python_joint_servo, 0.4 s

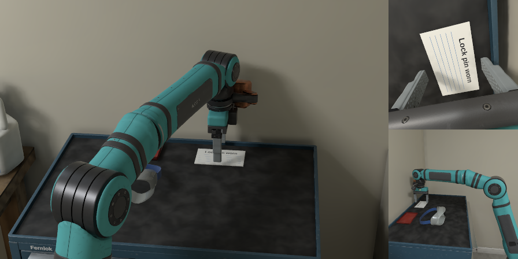R joints -72 18 73 0 88 72, 308 745 32, -1 0 -100, 0 100 0, 87. Camera 473 -690 905, -14 86 -49, 99 14 -3
arm.servo_j([-1.250, 0.322, 1.276, 0.005, 1.540, 1.250])
arm.gripper.move(0.087)

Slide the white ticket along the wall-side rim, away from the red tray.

arm.servo_j([-1.247, 0.323, 1.288, 0.000, 1.526, 1.247])
